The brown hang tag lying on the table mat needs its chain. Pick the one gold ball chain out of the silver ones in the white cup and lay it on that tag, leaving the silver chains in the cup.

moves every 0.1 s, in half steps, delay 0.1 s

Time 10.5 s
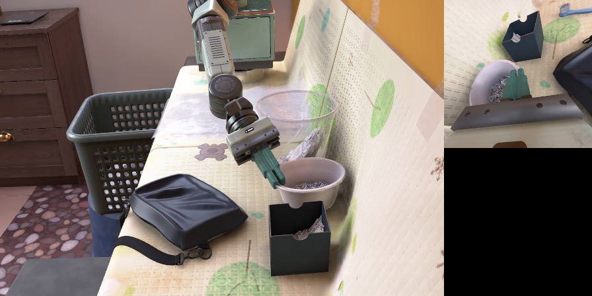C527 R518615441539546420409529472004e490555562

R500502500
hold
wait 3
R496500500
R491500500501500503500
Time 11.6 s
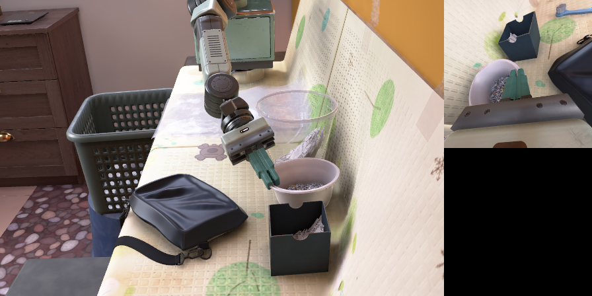C527 R514615441538548421408527472004e489555562

R457502515504500506500
R458502520505500504500
R460502523505500504500
R463502522505498504500
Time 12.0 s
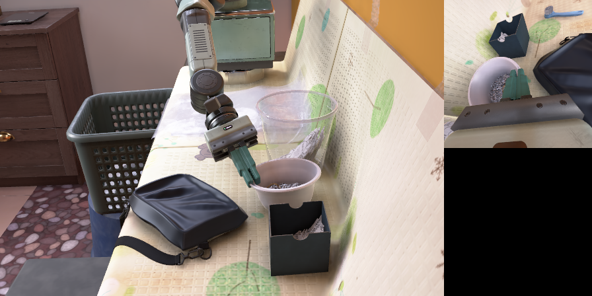C527 R505615444536551422407524473004e481548562

R468504521503498504500
R476504518
R485504513
R491506509502498501517
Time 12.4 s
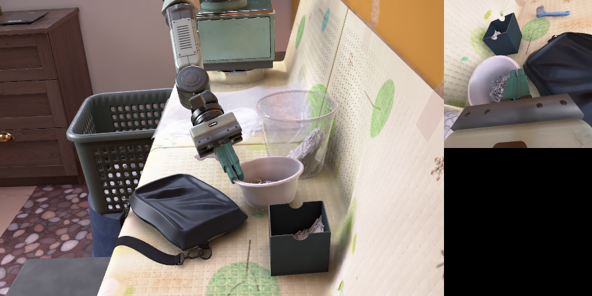C527 R499615447535553423406523473004e472544564

hold
hold
hold
R498498499
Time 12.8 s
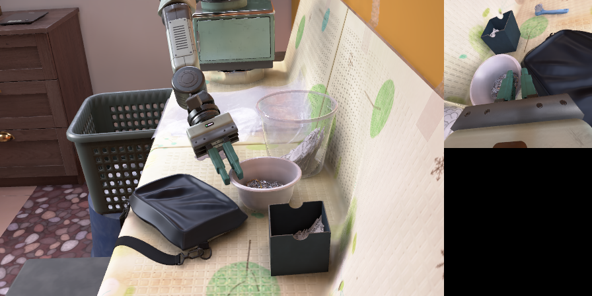C527 R497616449535553423407523473017e471544564

hold
hold
hold
R498490499
R496480500502500501506
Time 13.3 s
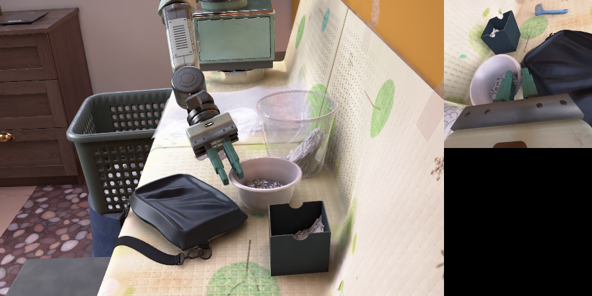C527 R497616449535554423407523473021e471544564

R496470503503498504500e491468500
R502464510504494506514e493454501
R511468523507488512500
R527480537512484517506
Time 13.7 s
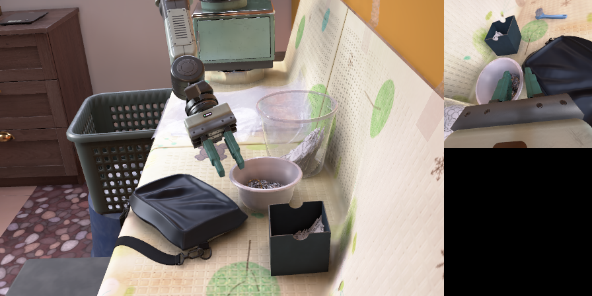C527 R496610450535556425406521471035e470537564

R531490547513482519500
R530496549510484516500
R527498541507488512500
R519502526506492507500
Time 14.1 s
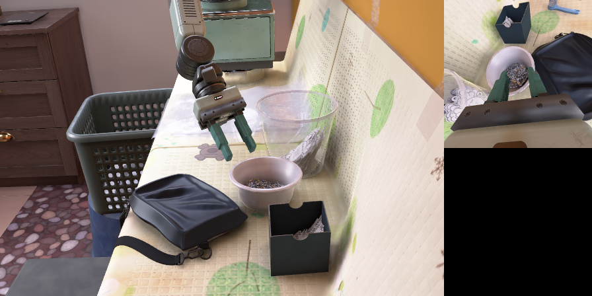C527 R502607459536566434408512462041e473523565

R511502514503496504500
hold
hold
hold
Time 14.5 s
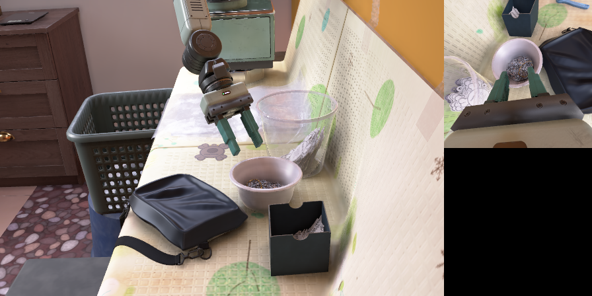C527 R505607463536568437409509459041e474519565

hold
R503504493502502501500
R506510483504506502500
R511516472505506504500
R512522466505506504500
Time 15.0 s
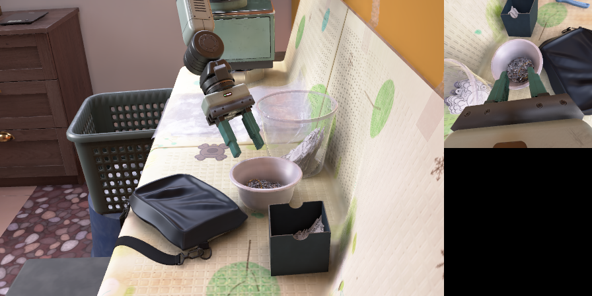C527 R505608462535569437409510460041e477520564

R516530461505506504500
R514532460503506504500
R513528468
R508522477
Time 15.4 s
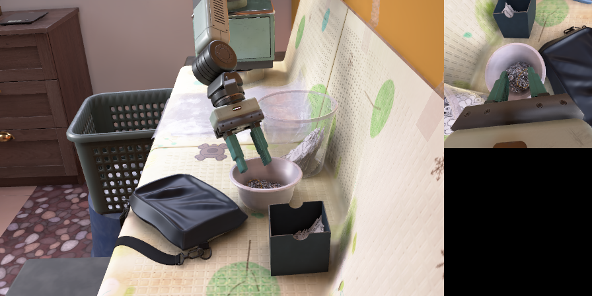C527 R508614453530573438407508464041e491531561

R506512487
R505506494
hold
hold
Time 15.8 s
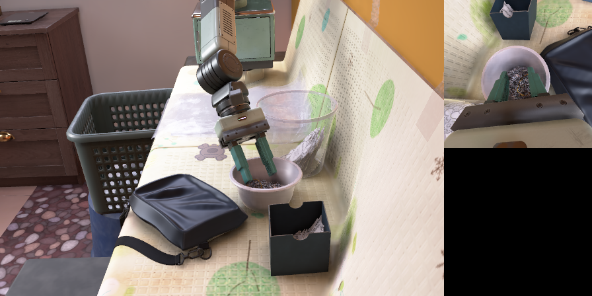C527 R510617450530573438407508465041e494540560

R498500499
R498500499
hold
hold
